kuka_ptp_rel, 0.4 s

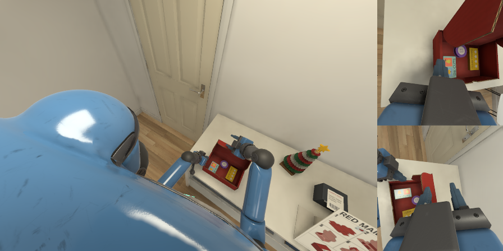R joints -25 6 120 20 -82 -75, 501 60 308, 46 58 -67, 81 4 59, 48. L joints -3 -21 110 17 -52 -6, 426 145 91, 58 -27 -77, -12 -96 24, 0. Torso joints 845. Base. Camera 87 44 912, 48 36 -80, 60 -80 0

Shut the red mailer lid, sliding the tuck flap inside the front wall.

R: PTP_REL {A1 -0.30, A2 -4.00, A3 -2.98, A4 0.29, A5 7.97, A6 -3.33}
L: PTP_REL {A1 0.01, A2 0.10, A3 -0.10, A4 0.00, A5 -0.04, A6 0.00}
